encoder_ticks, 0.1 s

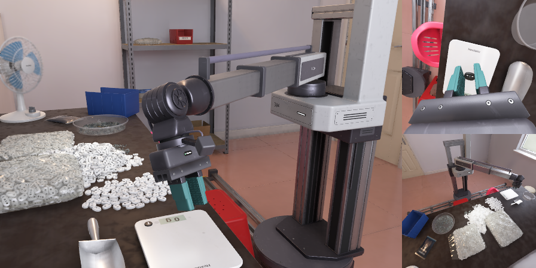R joints -36 231 227 22 -85 -78, 720 565 851, -14 36 -92, 92 39 0, 22. Torso joints 550. Base. Camera 902 1098 1150, -34 -90 -29, -94 35 0
1642,231,227,2298,1083,1160,22,550,0,0,2048

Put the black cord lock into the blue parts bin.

1642,231,227,2298,1083,1160,0,578,0,0,2048
